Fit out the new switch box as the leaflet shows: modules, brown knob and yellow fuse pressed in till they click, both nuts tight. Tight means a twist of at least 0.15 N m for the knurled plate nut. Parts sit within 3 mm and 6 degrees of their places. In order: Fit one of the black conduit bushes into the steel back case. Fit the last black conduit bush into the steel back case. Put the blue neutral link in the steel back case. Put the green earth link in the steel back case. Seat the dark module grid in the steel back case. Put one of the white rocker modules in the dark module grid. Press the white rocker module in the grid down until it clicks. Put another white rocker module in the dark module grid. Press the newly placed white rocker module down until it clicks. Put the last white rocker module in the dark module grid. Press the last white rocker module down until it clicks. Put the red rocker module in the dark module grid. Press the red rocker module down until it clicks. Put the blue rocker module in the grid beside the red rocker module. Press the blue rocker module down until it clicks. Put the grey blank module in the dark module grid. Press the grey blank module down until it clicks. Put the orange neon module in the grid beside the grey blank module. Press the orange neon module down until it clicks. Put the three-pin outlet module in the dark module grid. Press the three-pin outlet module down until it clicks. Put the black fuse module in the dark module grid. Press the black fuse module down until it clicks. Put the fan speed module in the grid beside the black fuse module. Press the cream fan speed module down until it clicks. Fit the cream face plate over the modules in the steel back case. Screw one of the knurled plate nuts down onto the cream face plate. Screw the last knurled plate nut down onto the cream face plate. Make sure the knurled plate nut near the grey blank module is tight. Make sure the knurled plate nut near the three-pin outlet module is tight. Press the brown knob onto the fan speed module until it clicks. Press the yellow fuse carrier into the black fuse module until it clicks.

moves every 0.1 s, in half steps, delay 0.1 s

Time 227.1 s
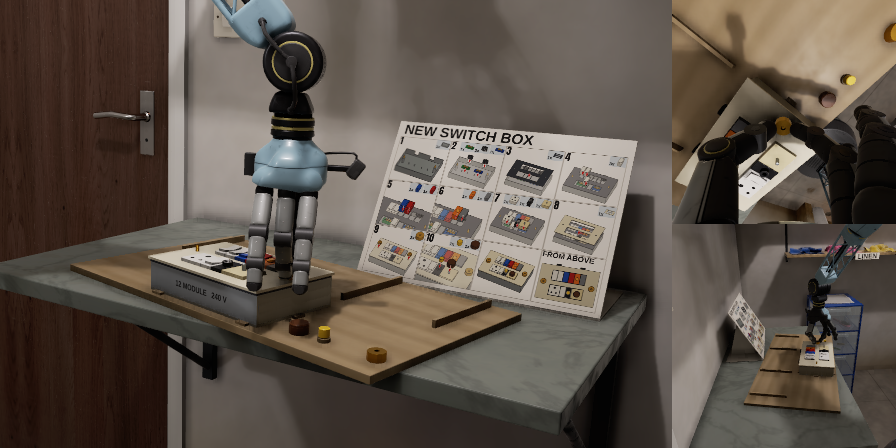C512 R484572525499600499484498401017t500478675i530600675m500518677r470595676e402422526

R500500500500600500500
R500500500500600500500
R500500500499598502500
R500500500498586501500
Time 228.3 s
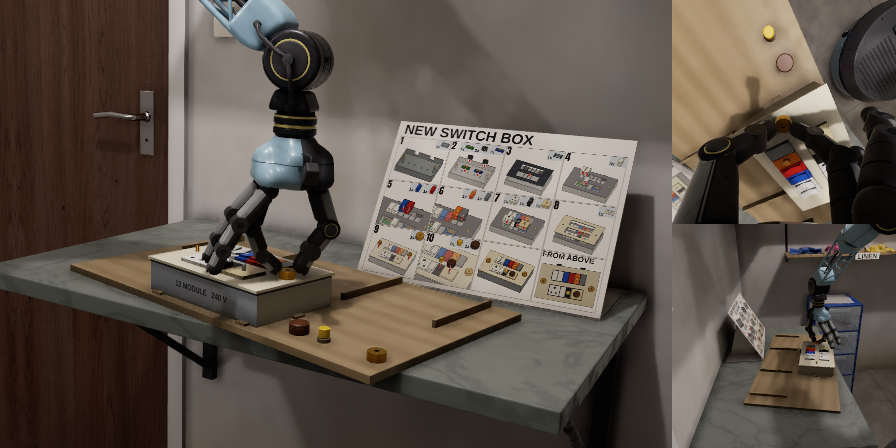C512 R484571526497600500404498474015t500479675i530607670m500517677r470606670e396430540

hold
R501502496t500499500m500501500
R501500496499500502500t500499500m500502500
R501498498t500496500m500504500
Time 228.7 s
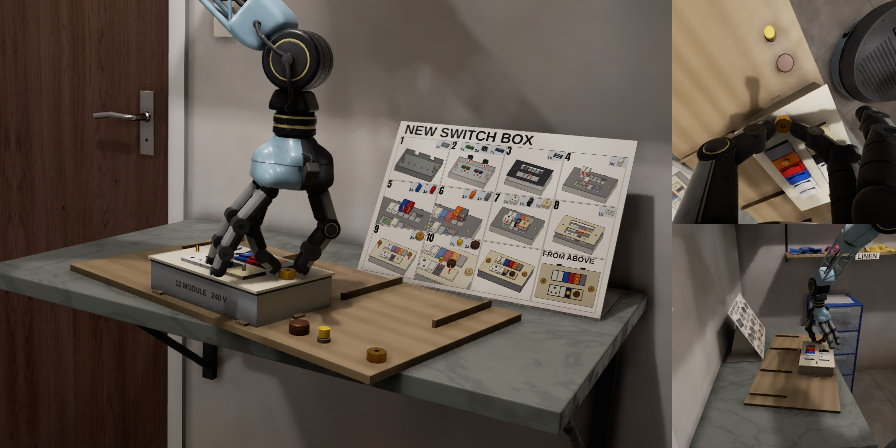C512 R484571526497600500404498473018t500477675i530601673m500518677r470599674e396430539

R500492500500500500500t500491500i500510495m500510500r500510494
R500486500t500488500i500514491m500512501r500518489
R502486494500494500500t500488500i500516489m500513501r500520488
R507492490500482500500t500492500i500514490r500515490
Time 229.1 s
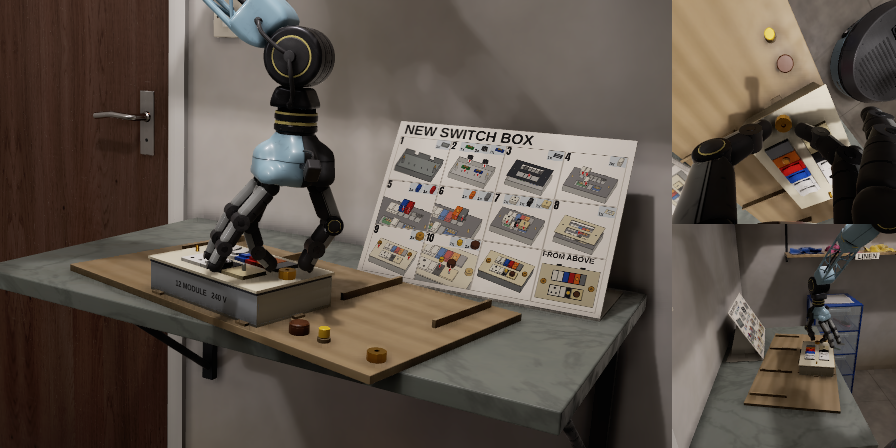C512 R485569525497600500404497473034t500470676i530609669m500527677r470607669e395429539

R514494481500464500500r500509493
R521494473500450500500i500506495
R525496464500438500500r500502498
R528500460500430500500i500502498r500503497
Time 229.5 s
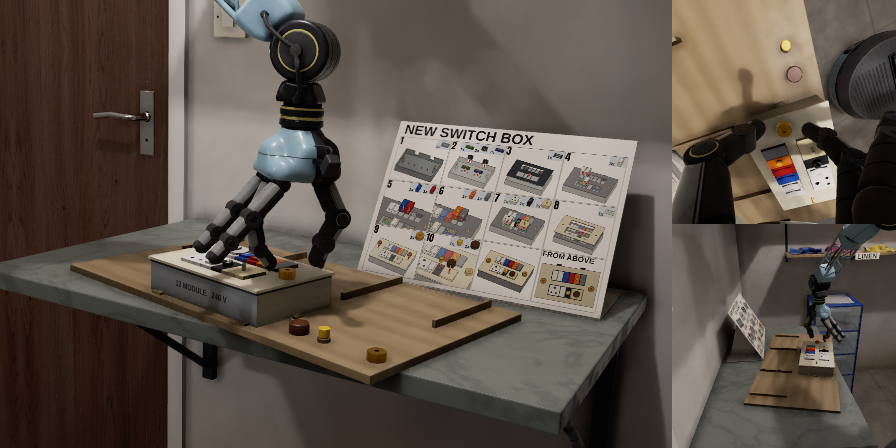C512 R488568521497600499416497446050t500462676i530622659m500535678r470622659e400427533

R529502458500428500500i500504496
R531504459501428498500
R531506459501428498500r500504496
R529508458500428500500
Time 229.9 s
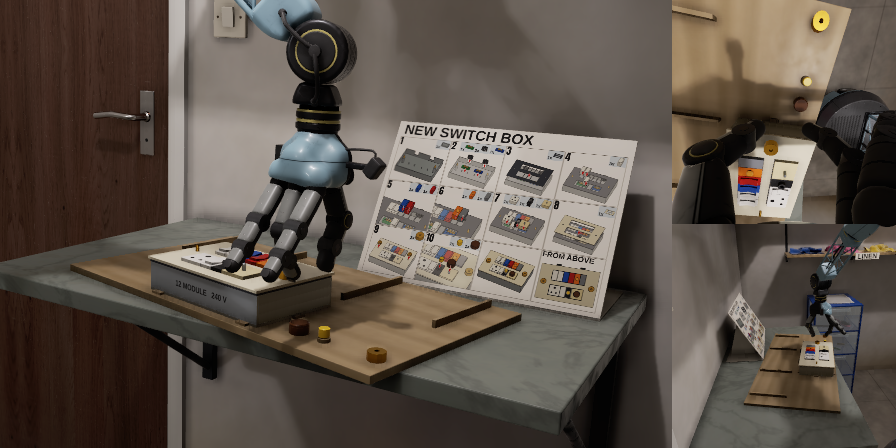C512 R494569512498600498455498411050t500462676i530622660m500535678r470622659e408424523

R528510460500428500500
R530512461501428498500
R529510458501428498500
R529510457500428500500
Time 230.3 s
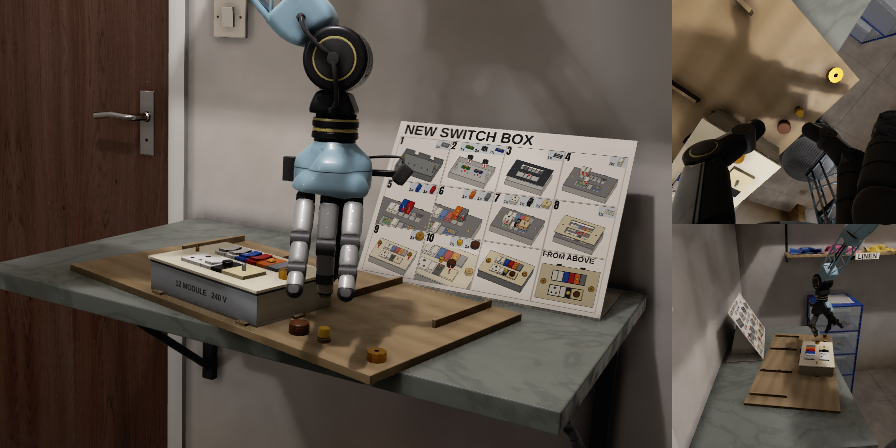C512 R501571504500600497507497400050t500462676i530622660m500535678r470622659e416424512

R529510458500430500500
R531512459501430498500
R529512458502428499500
R527514458502428501500
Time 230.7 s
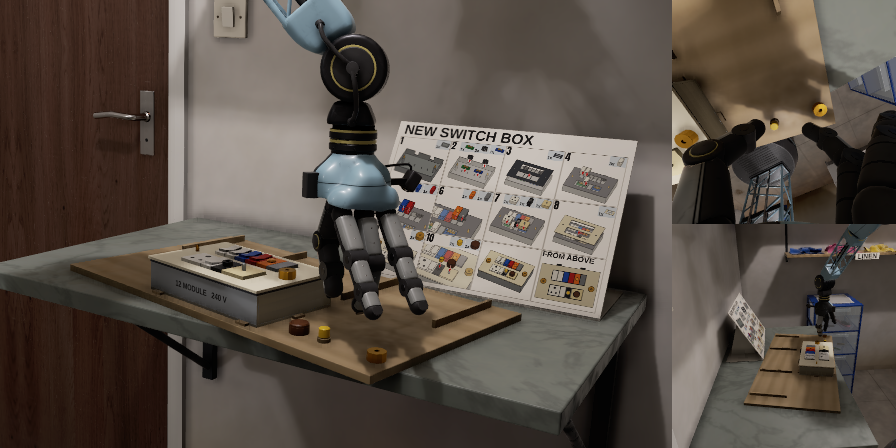C512 R506573496501600497551497414050t500462676i530622660m500535678r470622659e422424503

R529516458500428500500
R528516462500432500500
R525516466500440500500
R521514471501452498500
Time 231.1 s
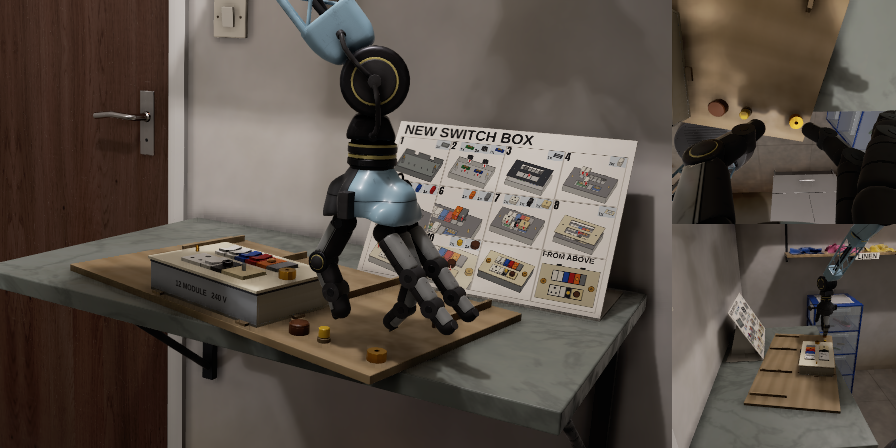C512 R513577486501600499590498456050t500462676i530622660m500535678r470622659e430426488

R513514483501468498500
R505512491502484501500
R501508496500494500500
R501506498
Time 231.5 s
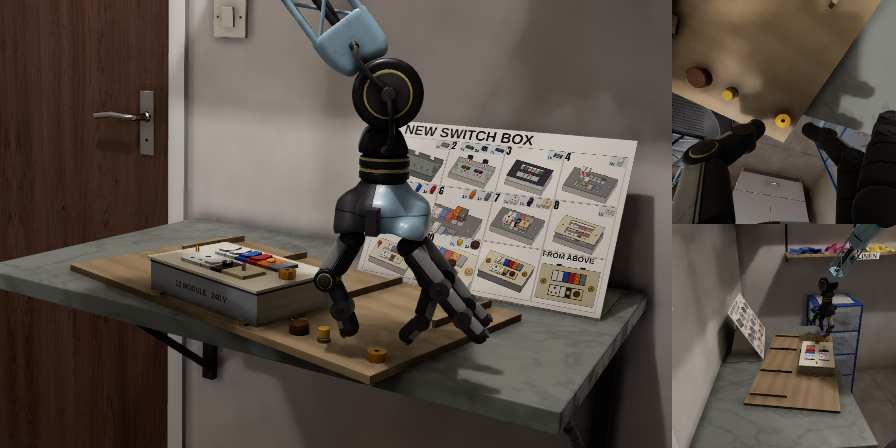C512 R515579483502600499597498476050t500462676i530622660m500535678r470622659e433427484

hold
hold
hold
hold
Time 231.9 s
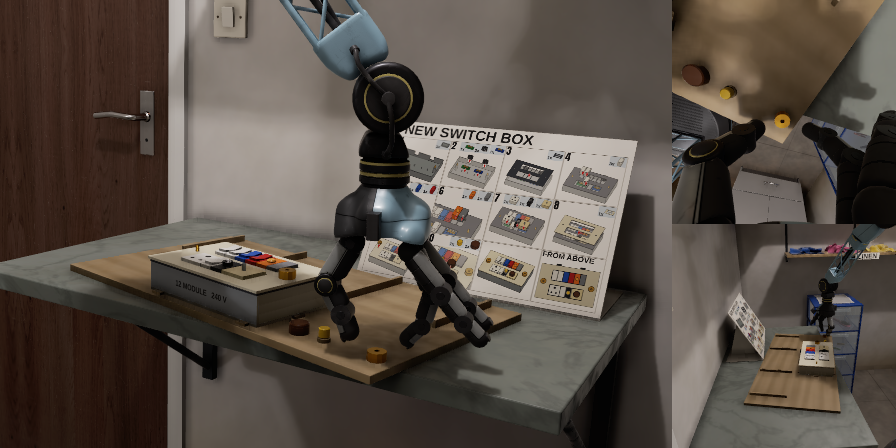C512 R516580483502600499597498476050t500462676i530622660m500535678r470622659e433428484

R499504502t500502500i500503497m500497500r500503498
R499510502t500505500m500494500
R499518502502502501500t500509500m500491500
R498522499t500511500m500489500
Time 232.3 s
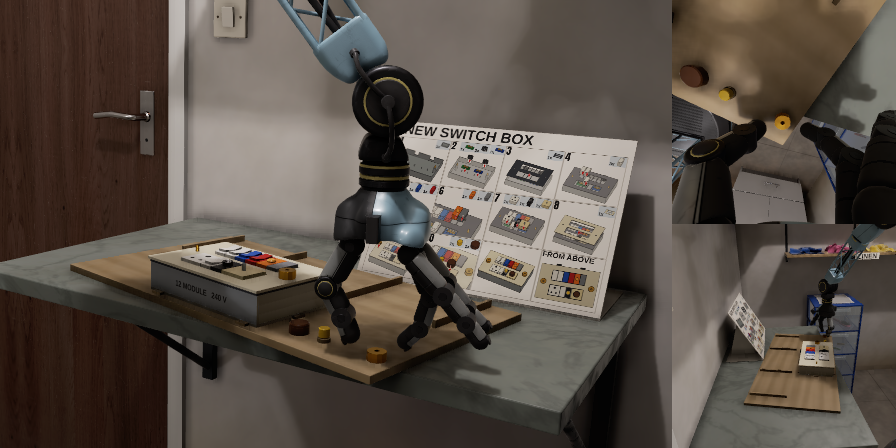C512 R516582483502600499597498476043t500465676i530621660m500531678r470624658e434428484

R499522498t500511500m500489500
R500514500t500511500m500494500
R502506501t500504500m500495500
Rt500504500m500496500
